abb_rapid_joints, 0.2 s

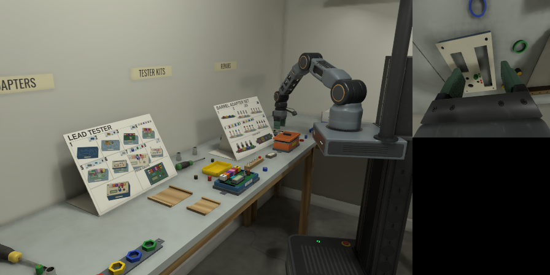R joints 63 60 76 0 44 -35, 312 -486 67, 0 0 -100, 46 89 0, 72. Torso joints 584. Base. Camera 479 1469 540, 15 -95 -28, -99 -16 -1
MoveAbsJ [62.5,60.2,75.9,-0.2,44.1,-35.2], vmax, fine, tool0;
g_MoveTo 72.2;
Set_torso [584.4];
Set_base [0.0,0.0,0.0];

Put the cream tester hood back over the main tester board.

MoveAbsJ [62.6,61.8,74.2,-0.4,43.9,-35.3], vmax, fine, tool0;
